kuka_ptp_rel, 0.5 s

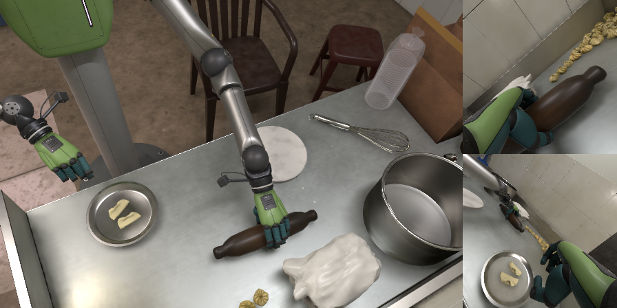R joints 67 50 -96 129 7 -55 75, 473 -65 163, 31 17 -93, 81 46 36, 13, tips 17 27 106, 17 67 107, 6 43 74, -10 40 66, -22 39 60. L joints 41 28 -33 53 37 -27 5, 754 343 27, 32 -2 -95, -95 5 -32, 53, tips 17 -12 124, 20 -80 125, 4 -79 125, -13 -80 121, -28 -79 109. Camera 1025 75 978, -49 25 -83, 38 92 5

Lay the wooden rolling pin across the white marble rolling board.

R: PTP_REL {A1 -0.06, A2 0.07, A3 -0.02, A4 0.08, A5 -0.10, A6 -0.02, A7 0.02}
R: GRIP(13.1)
L: PTP_REL {A1 -5.83, A2 7.30, A3 2.80, A4 15.94, A5 -4.78, A6 -7.67, A7 9.60}
L: GRIP(37.7)
L: SET_thumb({thumb_x -1.1, thumb_y 0.1, thumb_z 0.0})
